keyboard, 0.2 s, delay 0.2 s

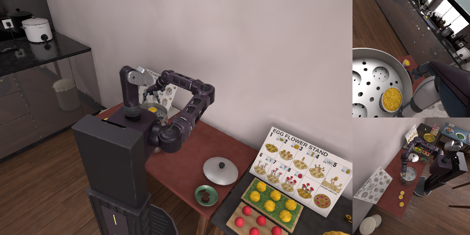R -114 744 1121, 0 100 1, -97 0 26, 80, tips 12 -7 104, 20 86 105, 5 84 105, -8 34 51, -18 34 46. Base. Camera 1044, 3 61 79, 100 -4 0

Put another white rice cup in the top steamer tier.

> x1 ring 0 0 1
